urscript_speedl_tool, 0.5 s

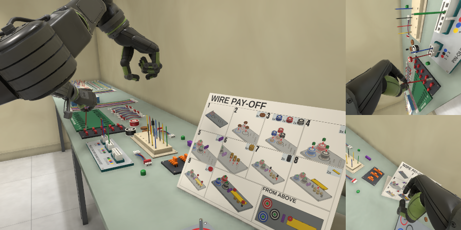R -80 97 746, 0 100 0, 90 0 44, 7, tips 17 31 107, 18 62 108, 7 44 74, -10 40 66, -21 39 60. L -385 268 1234, -34 57 75, -92 -2 -40, 0, tips 15 -38 125, 16 -53 126, 7 -44 71, -10 -40 63, -21 -39 57. Base. Camera 424, -1 24 97, 100 5 0

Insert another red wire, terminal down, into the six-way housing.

speedl(in_tool([-0.001, 0.000, 0.000, 0.00, 0.00, 0.00]), a=5) # right
rq_move(235) # right
set_thumb([0.000, 0.000, 0.000]) # right
set_index([0.000, 0.000, 0.000]) # right
set_middle([0.000, 0.000, 0.000]) # right
set_ring([0.000, 0.000, 0.000]) # right
set_little([0.000, 0.000, 0.000]) # right
speedl(in_tool([0.083, -0.004, -0.118, 0.04, 0.04, -0.04]), a=5) # left
rq_move(254) # left
set_thumb([0.000, 0.000, 0.000]) # left
set_index([0.000, 0.000, 0.000]) # left
set_middle([0.000, 0.000, 0.000]) # left
set_ring([0.000, 0.000, 0.000]) # left
set_little([0.000, 0.000, 0.000]) # left
set_base([0.000, 0.000, 0.000])
